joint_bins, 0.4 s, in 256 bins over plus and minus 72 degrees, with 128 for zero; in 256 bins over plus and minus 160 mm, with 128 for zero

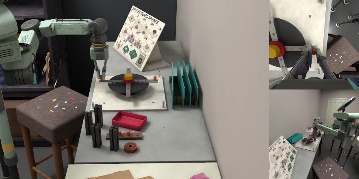R joints -68 97 76 122 -104 -98 64, 618 41 92, 0 0 -100, -87 50 0, 11. Torso joints 618. Base. Camera -73 -1501 908, 44 77 -47, 86 -50 -2

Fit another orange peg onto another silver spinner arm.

123 123 129 134 134 134 128 0 128 128 128 128
